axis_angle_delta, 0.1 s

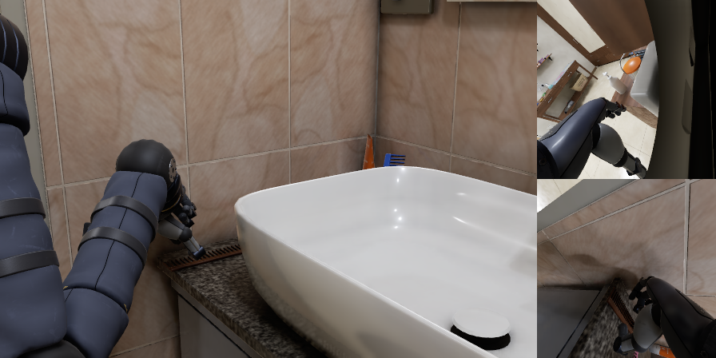R 385 -334 30, 40 -41 -82, 71 71 0, 29, tips 16 16 107, 16 77 108, 6 44 74, -10 41 66, -21 39 60. L 601 -106 309, 0 0 -100, -100 0 0, 96, tips 15 12 123, 21 -106 124, 4 -106 125, -13 -107 122, -28 -104 102. Camera -471 -658 402, 94 22 -28, 22 -98 -1

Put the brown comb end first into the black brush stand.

right position: 0.5 0.6 -1.2; rotation: 0.09 0.02 1.00 0.6; gripper: 2.9; thumb: -0.1 0.0 0.0; index: 0.0 0.0 0.0; middle: 0.0 0.0 -0.1; ring: 0.0 0.0 0.0; little: 0.0 0.0 0.0
left position: 0.0 0.0 0.0
